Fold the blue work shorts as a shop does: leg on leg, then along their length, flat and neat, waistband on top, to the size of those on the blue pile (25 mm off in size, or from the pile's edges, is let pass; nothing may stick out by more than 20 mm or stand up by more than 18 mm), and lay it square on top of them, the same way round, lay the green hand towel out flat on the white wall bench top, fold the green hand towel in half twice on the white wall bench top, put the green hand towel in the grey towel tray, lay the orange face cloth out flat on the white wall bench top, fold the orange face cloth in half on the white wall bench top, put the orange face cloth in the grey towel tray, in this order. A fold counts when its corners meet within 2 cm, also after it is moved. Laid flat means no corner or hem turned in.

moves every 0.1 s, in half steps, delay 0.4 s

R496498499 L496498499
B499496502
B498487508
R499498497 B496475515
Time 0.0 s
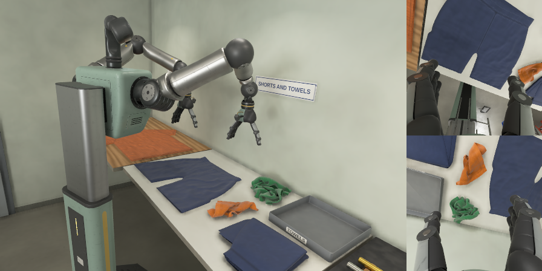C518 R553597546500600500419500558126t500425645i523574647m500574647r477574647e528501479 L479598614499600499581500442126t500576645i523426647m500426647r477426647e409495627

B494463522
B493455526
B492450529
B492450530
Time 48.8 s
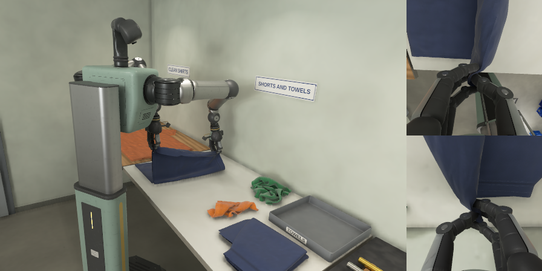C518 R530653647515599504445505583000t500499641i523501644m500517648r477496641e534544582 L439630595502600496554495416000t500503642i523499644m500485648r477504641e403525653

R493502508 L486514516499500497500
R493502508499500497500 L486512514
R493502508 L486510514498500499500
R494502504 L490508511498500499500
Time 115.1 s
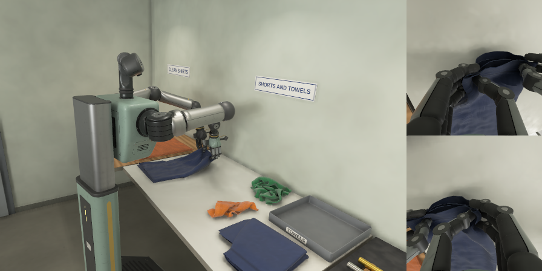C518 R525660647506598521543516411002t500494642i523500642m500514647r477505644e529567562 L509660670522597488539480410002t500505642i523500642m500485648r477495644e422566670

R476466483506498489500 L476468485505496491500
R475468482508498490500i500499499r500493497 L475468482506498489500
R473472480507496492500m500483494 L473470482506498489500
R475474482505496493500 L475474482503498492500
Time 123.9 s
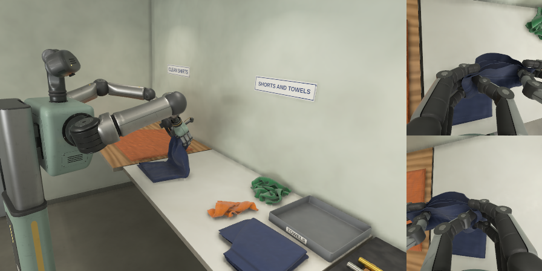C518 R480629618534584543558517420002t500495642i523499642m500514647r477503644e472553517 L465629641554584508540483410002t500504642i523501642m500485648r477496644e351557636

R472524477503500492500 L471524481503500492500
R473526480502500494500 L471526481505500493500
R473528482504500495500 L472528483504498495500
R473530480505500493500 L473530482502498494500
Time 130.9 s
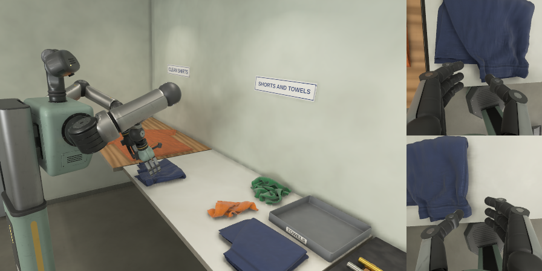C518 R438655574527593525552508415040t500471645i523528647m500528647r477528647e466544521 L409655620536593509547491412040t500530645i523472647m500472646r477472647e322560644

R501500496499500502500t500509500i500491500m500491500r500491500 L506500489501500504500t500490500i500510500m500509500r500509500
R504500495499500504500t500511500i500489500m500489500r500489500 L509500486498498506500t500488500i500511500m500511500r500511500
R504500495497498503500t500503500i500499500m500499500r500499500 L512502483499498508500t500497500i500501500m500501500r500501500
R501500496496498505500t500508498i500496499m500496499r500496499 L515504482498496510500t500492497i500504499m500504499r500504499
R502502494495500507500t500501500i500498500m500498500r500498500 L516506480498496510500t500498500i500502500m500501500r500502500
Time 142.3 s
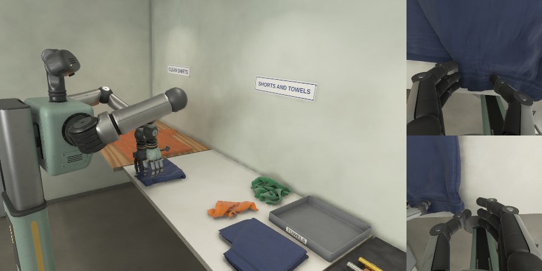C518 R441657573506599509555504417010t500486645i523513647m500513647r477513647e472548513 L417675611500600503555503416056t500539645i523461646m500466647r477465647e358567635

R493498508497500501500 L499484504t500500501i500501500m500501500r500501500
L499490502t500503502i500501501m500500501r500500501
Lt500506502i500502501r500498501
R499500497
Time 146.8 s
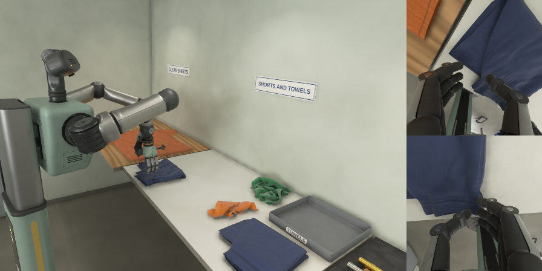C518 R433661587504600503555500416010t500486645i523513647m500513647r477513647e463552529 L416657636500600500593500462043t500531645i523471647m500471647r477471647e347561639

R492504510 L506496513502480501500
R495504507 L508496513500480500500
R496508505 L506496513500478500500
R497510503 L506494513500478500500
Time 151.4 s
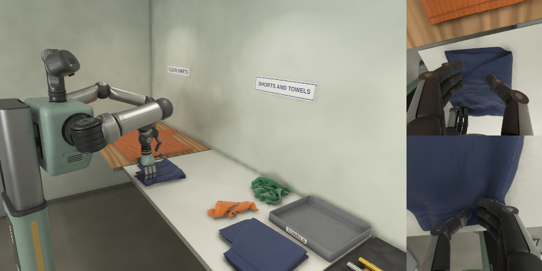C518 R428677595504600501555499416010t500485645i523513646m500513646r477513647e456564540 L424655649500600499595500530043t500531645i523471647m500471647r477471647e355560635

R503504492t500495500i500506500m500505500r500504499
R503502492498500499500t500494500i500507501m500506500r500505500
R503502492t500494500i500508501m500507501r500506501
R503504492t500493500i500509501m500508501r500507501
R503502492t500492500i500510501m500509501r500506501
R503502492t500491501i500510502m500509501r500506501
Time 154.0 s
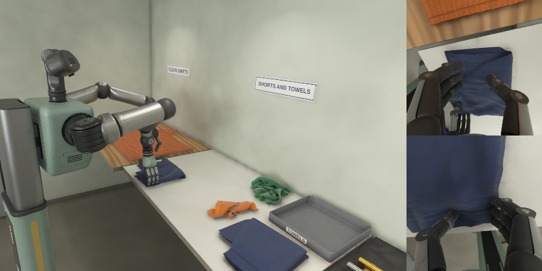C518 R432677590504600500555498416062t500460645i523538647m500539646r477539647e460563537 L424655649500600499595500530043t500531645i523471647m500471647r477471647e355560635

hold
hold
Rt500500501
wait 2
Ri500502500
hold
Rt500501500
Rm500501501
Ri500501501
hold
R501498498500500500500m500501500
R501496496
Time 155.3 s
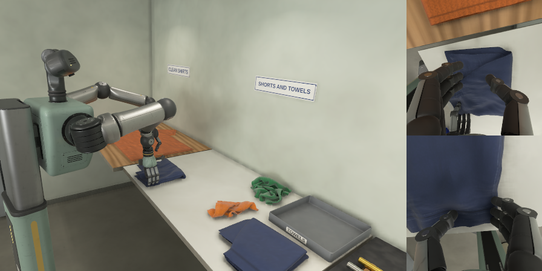C518 R432677590504600500555498416062t500459645i523540647m500539647r477539647e460563537 L424655649500600499595500530043t500531645i523471647m500471647r477471647e355560635

R502492494498500499500i500499500
R501480496497500501500
R501470496499500504500
R503464497501500504500
R505462498501506504500m500500499
R507464498499518502500
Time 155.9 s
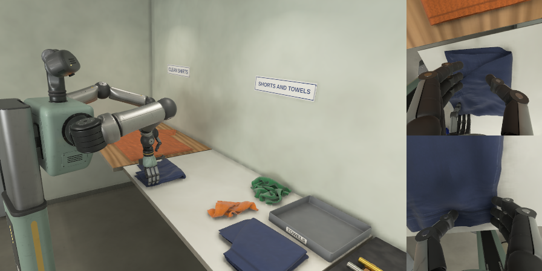C518 R432676589504600500555498416062t500459645i523540647m500539647r477539647e460563536 L424655649500600499595500530043t500531645i523471647m500471647r477471647e355560635

R509470499500530500500
R513474500500534500500
R516476502500536500500
R518478502501536498500
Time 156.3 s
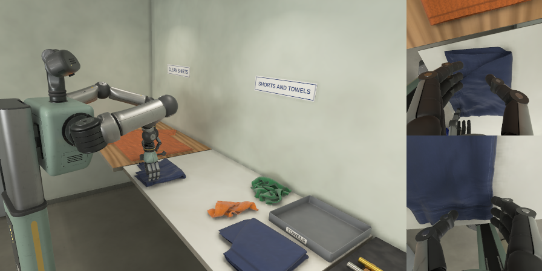C518 R433669589501600499553499415062t500459645i523540647m500539647r477539647e462559533 L424655649500600499595500530043t500531645i523471647m500471647r477471647e355560635

R519480505503536499500
R519482505502534501500
R519486505500536500500
R519488505500536500500
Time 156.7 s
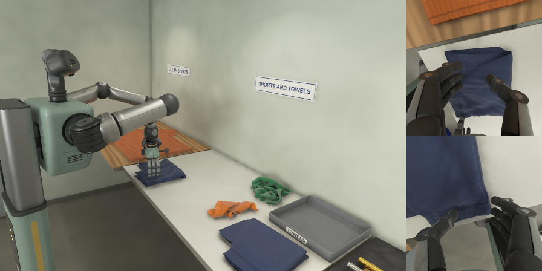C518 R436663590500600499531499405062t500459645i523540647m500539646r477539647e463557531 L424655649500600499595500530043t500531645i523471647m500471647r477471647e355560635

R519488505501536498500
R520488503501536498500
R522490504500536500500
R522490504500536500500
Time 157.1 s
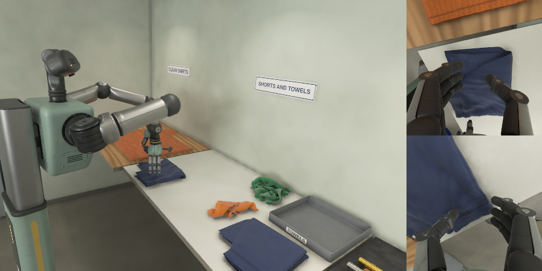C518 R441660591500600499501499400062t500459645i523540647m500539646r477539647e465557529 L424655649500600499595500530043t500531645i523471647m500471647r477471647e355560635

R522492504501536498500
R522492504501536498500e497496501
R524492504500534500500e496488501
R524492504502534501500e495488502
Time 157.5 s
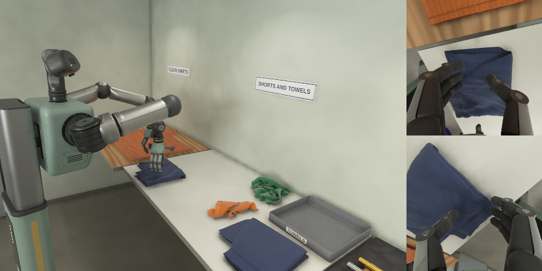C518 R445658593500600499477499403062t500459645i523540647m500539646r477539647e466558528 L424655649500600499595500530043t500531645i523471647m500471647r477471647e355560635

R522496504501530498500
R520496503501526498500
R516498502500522500500
R512498502500518500500
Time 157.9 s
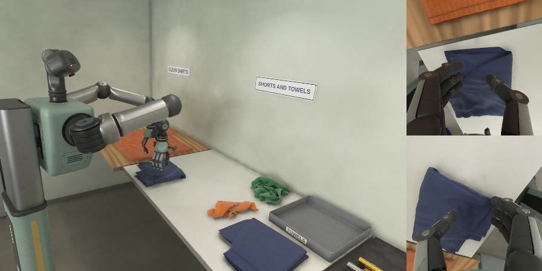C518 R451656594500600499449499414062t500459645i523540647m500539646r477539647e466556528 L424655649500600499595500530043t500531645i523471647m500471647r477471647e355560635

R508498501500514500500
R504498499501508498500
hold
R499498497
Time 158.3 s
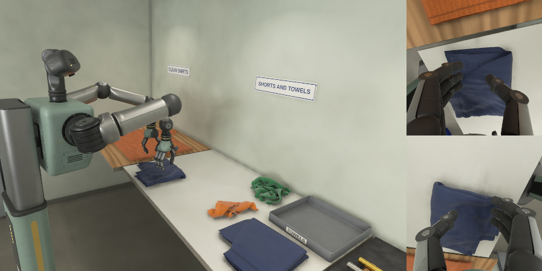C518 R455656595500600499435499424062t500459645i523540647m500539646r477539647e466557528 L424655649500600499595500530043t500531645i523471647m500471647r477471647e355560635

R501498498502500501500
hold
hold
B503501497
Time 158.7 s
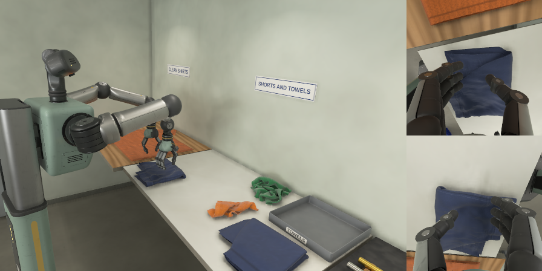C518 R456656596501600499429500429062t500459645i523540647m500539646r477539647e466558528 L424655649500600499595500530043t500531645i523471647m500471647r477471647e355560635

B512505488
B523511475
B533515464
L503504503500498500500 B540517458
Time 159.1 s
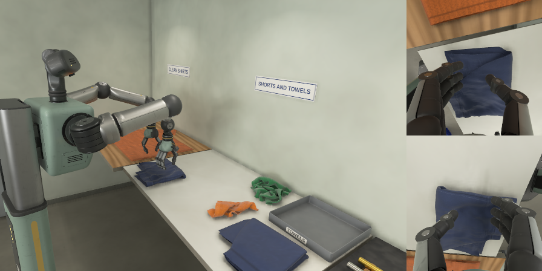C518 R457656596500600499429500429062t500459645i523540647m500539646r477539647e467558527 L424655649500600500595500530043t500531645i523471647m500471647r477471647e355560636

L502500501 B542517457
B538516460
L495492492 B531513466
R495494492500500500500 B519508479
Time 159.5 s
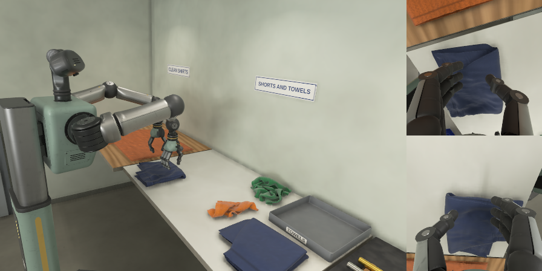C518 R466655597501600500425500434062t500460645i523540647m500539646r477539647e471558528 L437655652500600500597500523043t500531645i523471647m500471647r477471647e368561643

B508503491
hold
hold
hold
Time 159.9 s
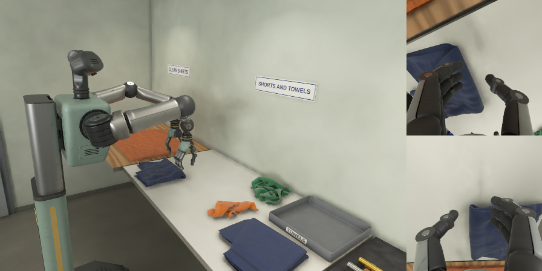C518 R484656599500600499417499444062t500459645i523540647m500539646r477539647e481558529 L463656658500600500599500512043t500531645i523471647m500471647r477471647e391560656

hold
hold
hold
hold
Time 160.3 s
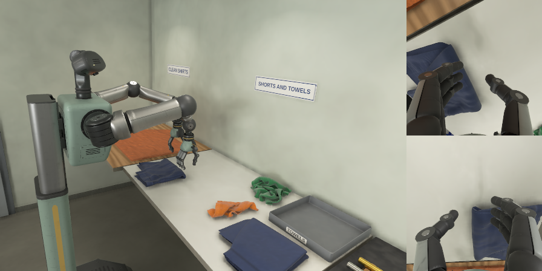C518 R485655598500600499416500445062t500460645i523540647m500539646r477539647e482557529 L465654657500600500599500511043t500531645i523471647m500471647r477471647e394560658

hold
R496500501t500503500i500496500m500497501r500497500 L494500498500498500500
R493504508t500505500i500493500m500493501r500493500 L491504497500494500500
R488506517i500494499m500490500r500490500 L484508496500488500500
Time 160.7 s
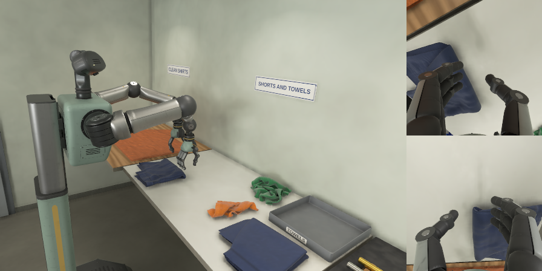C518 R486656598500600499416499445062t500459645i523540647m500539646r477539647e482558529 L466655657500600500599500511043t500531645i523471647m500471647r477471647e394560657

R481508523t500505500i500495499m500495500r500495500 L475510497500482500500
R475510527t500505500i500495500m500495500r500495500 L471510498500478500500
R475512529t500505500i500496500 L470510495500476500500
R476512530t500503499i500499500m500498500r500498500 L470512495500476500500
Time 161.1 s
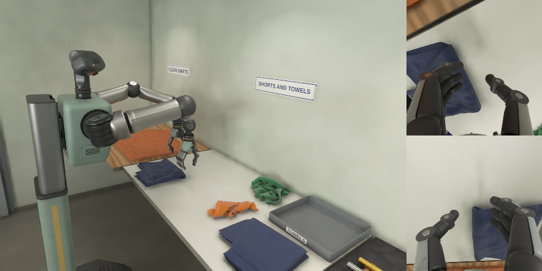C518 R485656599500600499416499445058t500461645i523537647m500537647r477537647e481558530 L464655657500600500599500513043t500531645i523471647m500471647r477471647e394561658

R476512530502500501500t500508498i500496499m500495499r500495499 L468514495500476500500
R475512529t500501500i500499500m500499500r500499500 L470514495500478500500
R475512529503500499500t500505500i500497500m500498500r500498500 L470512495500478500500e481498510
R477510528t500499500i500500501m500502500r500501500 L472510496500478500500e485492507
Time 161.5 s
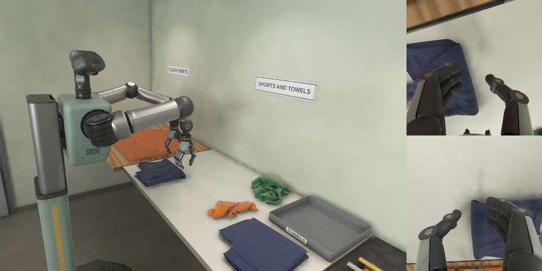C518 R481659605500600499416499445046t500466645i523531647m500530647r477530647e478560537 L459658657500600500596500528043t500531645i523471647m500471647r477471647e389562662

R480508525t500499500r500501500 L475508497500480500500e487496506
R486506516i500501500 L482508496500486500500
R491504507 L489504496500492500500
L495500496500496500500
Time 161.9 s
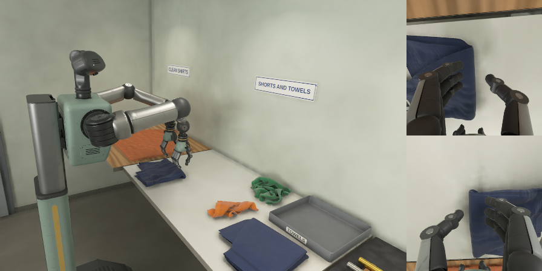C518 R475662613500600500416500445039t500471645i523528646m500527647r477528646e474564544 L452662656500600500589500546043t500531645i523471647m500471647r477471647e383563666

R498500499 L497498497
R499498497
hold
hold
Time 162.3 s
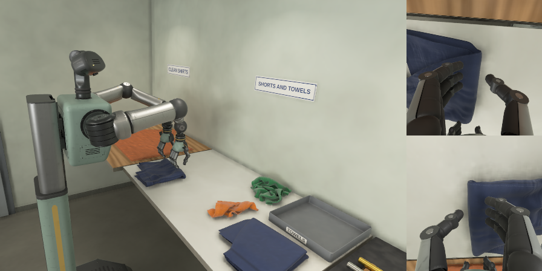C518 R473663617500600500416500445041t500470644i523529647m500529646r477528646e472565547 L449663656500600500584500554043t500531645i523471647m500471647r477471647e381563667

hold
L501498496
hold
hold
hold
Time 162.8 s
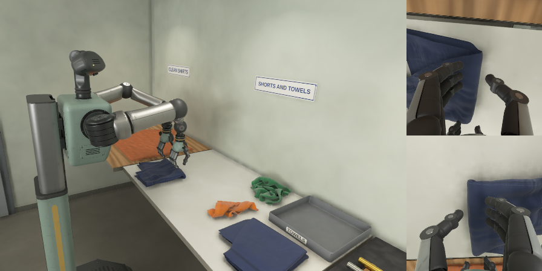C518 R472663617500600500416500445042t500470644i523529647m500529646r477529646e472565547 L448663656500600500584500555043t500531645i523471647m500471647r477471647e380564667

hold
R501500498499500502500
R503502499499500504500 L499502497499500502500
R503504497499500504500 L499504497498500506500
R503506497496500505500 L499506497498500506500
R504508499496500505500 L501508498496500505500
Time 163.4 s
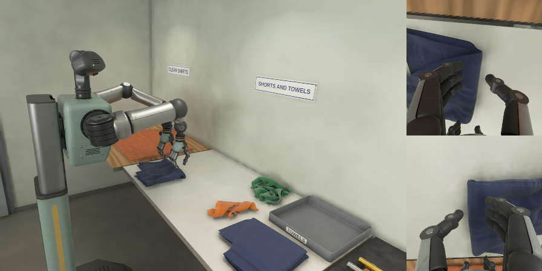C518 R473663617500600500416500445042t500470644i523529647m500529646r477529646e471565548 L448663656500600500584500555043t500531645i523471647m500471647r477471647e381564667

R503512499498500506500 L499512497495500507500
R501514496497500508500 L499512497495500507500
R501514496495500507500 L501514498498500506500
R503514499495500507500 L499514497498500506500
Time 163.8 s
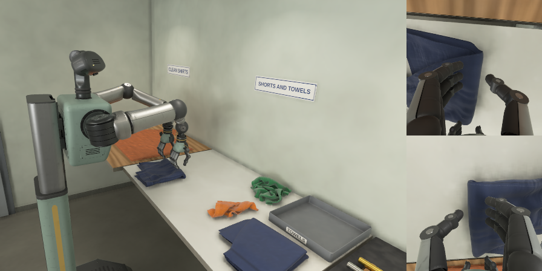C518 R473665617497600498416496445042t500470644i523529647m500529646r477529646e471566549 L449664656497600499584503555043t500531645i523471647m500471647r477471647e383564666

R501516498496500505500 L499516497495500507500
R499516496496500505500 L499516497496500505500
R499518497 L499516497499500504500
R499518496 L497518497
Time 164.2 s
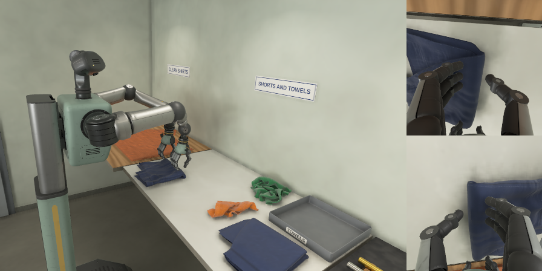C518 R474668617491600495417490445042t500470644i523529647m500529646r477529646e468570552 L449668656492600495583509554043t500531645i523471647m500471647r477471647e387567664

R498518495 L499518497
R498516495 L499516497
R497510497 L499510497
R499506497 L499506497
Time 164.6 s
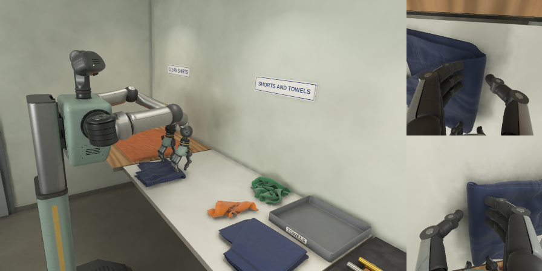C518 R474672617488599492417486446042t500470644i523529647m500529646r477529646e466573555 L448672656488599493583514554043t500531645i523471647m500471647r477471647e389569663

hold
hold
hold
L499498497
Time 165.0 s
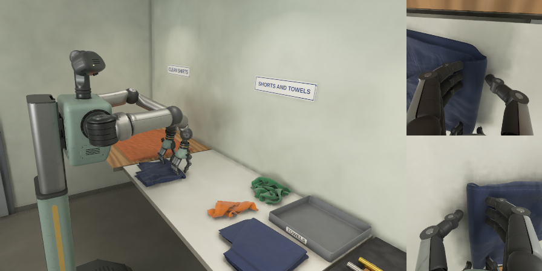C518 R474675617488599492417486446042t500470644i523529647m500529646r477529646e466575555 L448676656488599493583514554043t500531645i523471647m500471647r477471647e390571663

R498502495 L497502497
R498506495 L497506497
R497506497 L497506497
R497504497 L499504497
R498504495 L499506497
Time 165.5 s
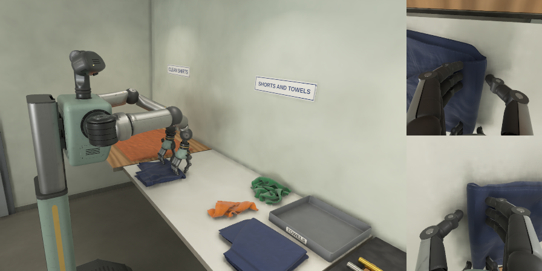C518 R474676617488599492417486446042t500470644i523529647m500529646r477529646e465576555 L448676656488599493583514554043t500531645i523471647m500471647r477471647e390572663

hold
R499502497 L498504495
R499504497
Rr500501501 L497506497
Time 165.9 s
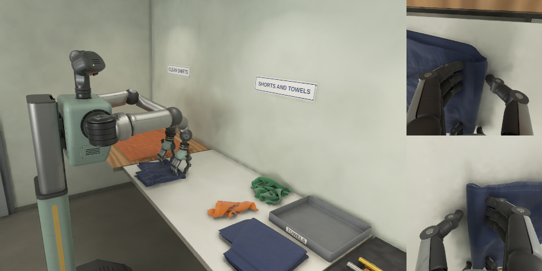C518 R474677617488599492417486446041t500470644i523529646m500529646r477528646e465577555 L448677656488599493583514554042t500531645i523471647m500471647r477471647e390572663

Rm500500501r500502501 Lt500500501
R499504496 L497504497
hold
hold
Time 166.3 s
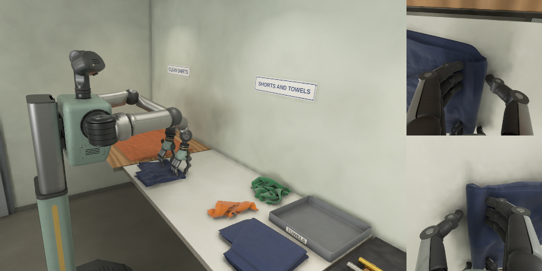C518 R474678617488599492417486446041t500470644i523529646m500529646r477528646e465577555 L448678656488599493583514554042t500531645i523471647m500471647r477471646e390573663

Rt500499501i500501501 L499506497m500499500
Rm500501501
Rm500501500 L497506497
Ri500501500
Rr500503501
Rm500501500
Rt500501500i500499500m500499500r500499500 Lt500499500
R495504496499500502500t500505499i500497499m500497499r500497499 L496506494499500502500t500495499i500502500m500502500r500502500
R494504494t500509498i500495499m500495499r500495499 L494506494499500504500t500491498i500504499m500504499r500504499
R494504494497500503500t500514496i500493499m500493499r500493499 Lt500486497i500507499m500507499r500507499
R496504494i500494499m500494499r500494499 L496504494499500504500t500484495i500509498m500508498r500508498
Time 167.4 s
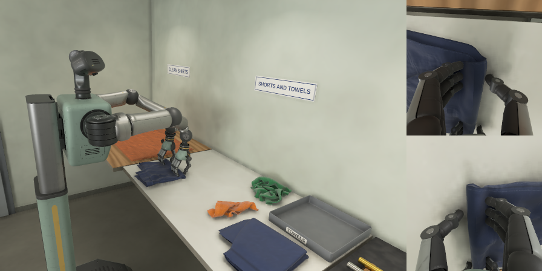C518 R474678617488599493417486446041t500470645i523529647m500529647r477529647e465577555 L448677656489599493583513554042t500530645i523471647m500471647r477471646e390573663

R497502497499500502500t500511497i500493499m500493499r500493499 L496504494497500503500t500487496i500508498m500508499r500508499
R498502495499500502500t500509498i500493499m500493499r500493499 Lt500490497i500508499m500508499r500508499
R496504494499500502500i500494499m500494499r500494499 L497504497499500502500t500495499
R496504494499500502500t500506499i500494499m500494499r500494499 L495504496499500502500t500495499i500505499m500506499r500507499
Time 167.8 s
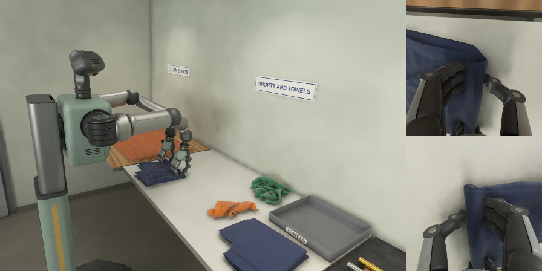C518 R473678617486599491418483446027t500479643i523524646m500524646r477524646e465578556 L447678655487599492583515554029t500521643i523476646m500475646r477475645e390573662

R498504495499500502500t500504499 L495506496499500504500t500497500i500503500r500505500
R498504495497500501500t500506498i500494499m500493499r500494499 L495506496t500495499i500504499m500506499r500506499
R496504494497500501500 L495504496499498502500
R494504494499500502500t500507498r500494499 L493504495499498502500t500493498i500504499m500506499r500506499
